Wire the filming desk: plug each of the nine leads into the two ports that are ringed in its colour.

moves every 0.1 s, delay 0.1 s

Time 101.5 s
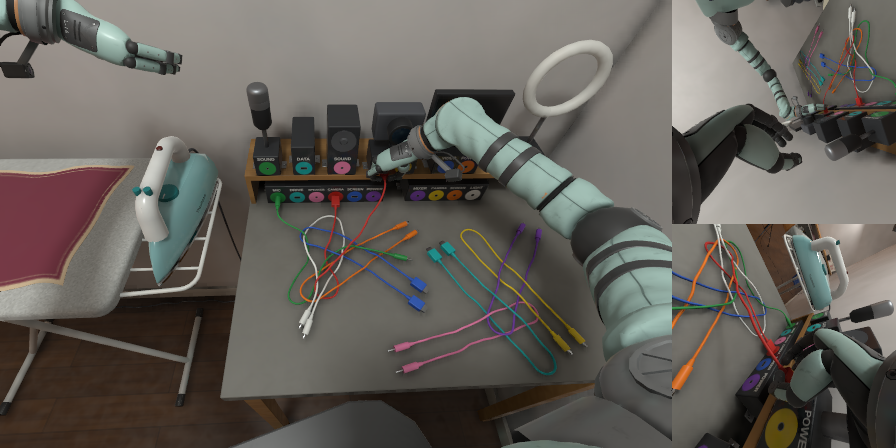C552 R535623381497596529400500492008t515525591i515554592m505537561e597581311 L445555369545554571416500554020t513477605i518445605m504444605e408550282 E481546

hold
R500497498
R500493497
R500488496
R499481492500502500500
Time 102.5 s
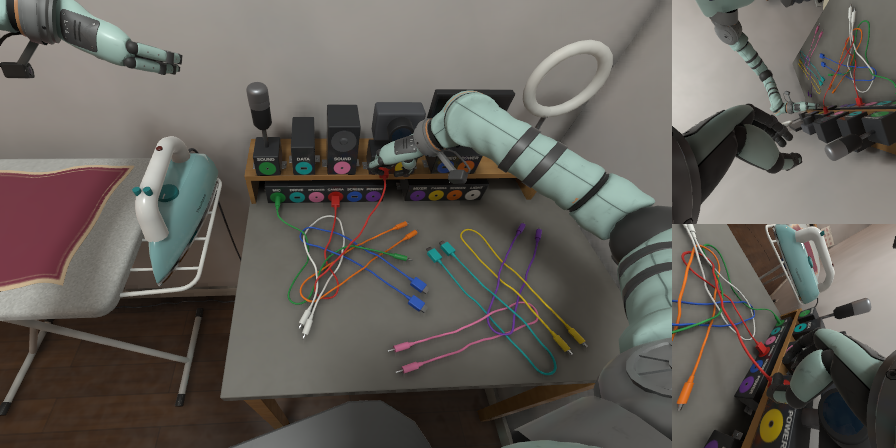C552 R536613373507595532403499523009t515524591i515555592m505537562e607575305 L445555369545553571416500554020t513477605i518445605m504444605e408550282 E481546

R501499485503528500500e507506490
R501500485503528500500e502509493
R501499485503528499500e497512496
R501498486503529499500
R501498487504529499500
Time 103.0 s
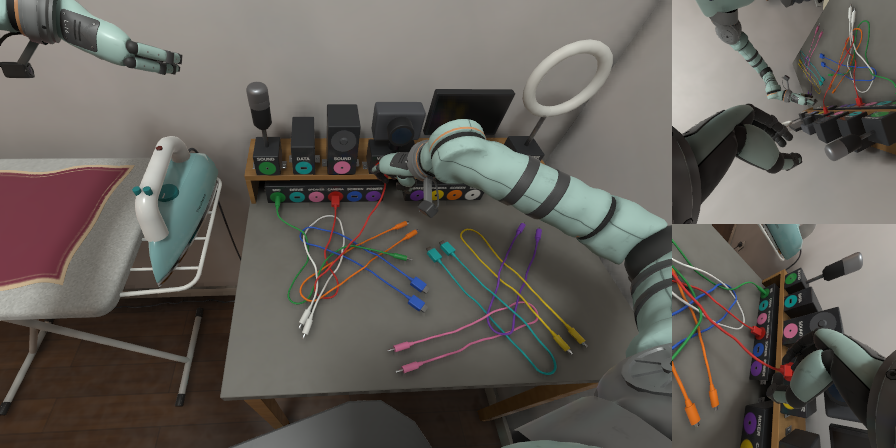C552 R537613366523593530425498566009t515524591i515555592m505537562e608580302 L445555369545554571416500554020t513477605i518445605m504444605e408550282 E481546

R501498487503529498500
R501499486502529498500
R501499486502529497500
R501499487502529497500
R501499487502528497500
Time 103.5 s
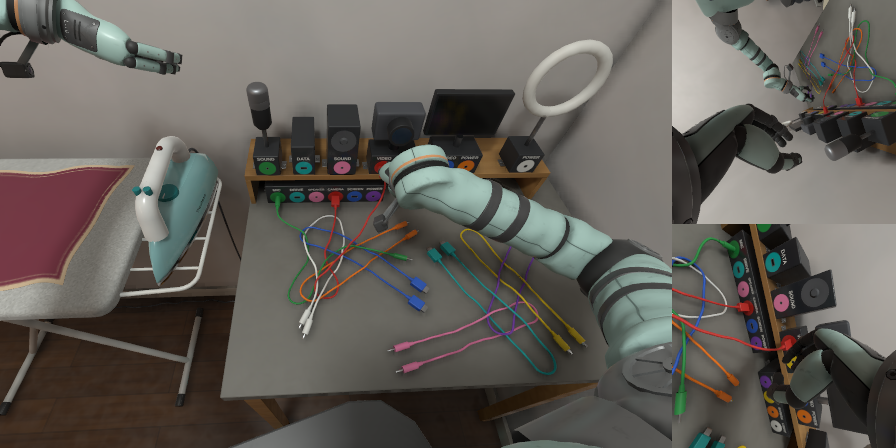C552 R539613359539590517470495595009t515524591i515555592m505537562e597591304 L445555369545554571416500554020t513477605i518445605m504444605e408550282 E481546

R501499487501528496500e453539492
R501499488501529496500e436550479
R501500488501529496500e419553464
R502505486499528495500e419539461
R502517485498526495500e441521469
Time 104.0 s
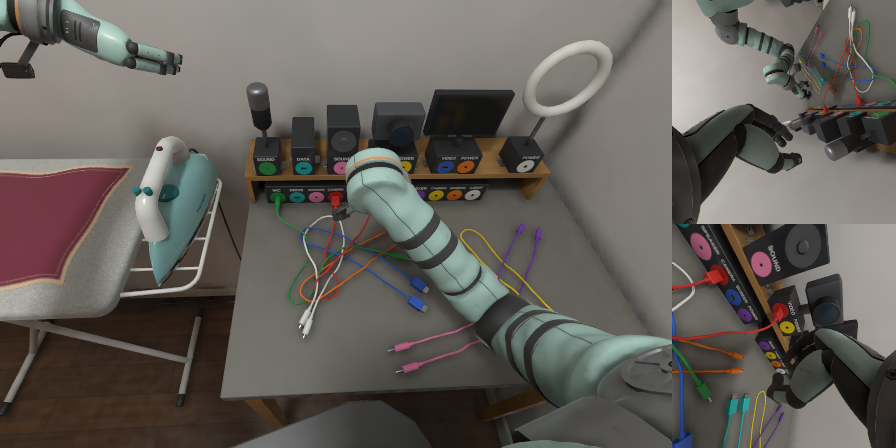C552 R541614352547588495523494597009t515524591i515555592m505537562e562615290 L445555369545554571416500554020t513477605i518445605m504444605e408550283 E481546

R501529487499523496500e464511477
R502539491499518497500e482507482
R502543495499511498500e497505488
R501541497500505499500e508503494
R500535498e512502499
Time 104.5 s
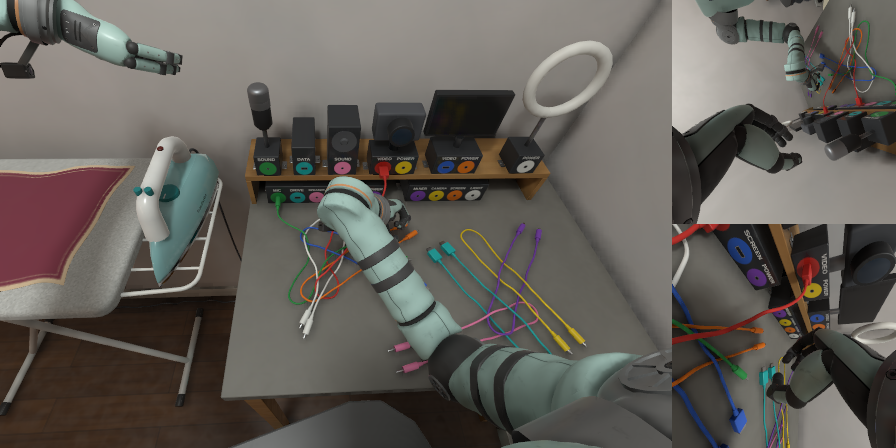C552 R541636348548585480549493587009t515524591i515555592m505537562e554619281 L445555369545553571416500554020t513477605i518445605m504444605e408550283 E481546

R500525499e510500501
R501516499e506500502
R501507499e503499502
Re501499502
hold
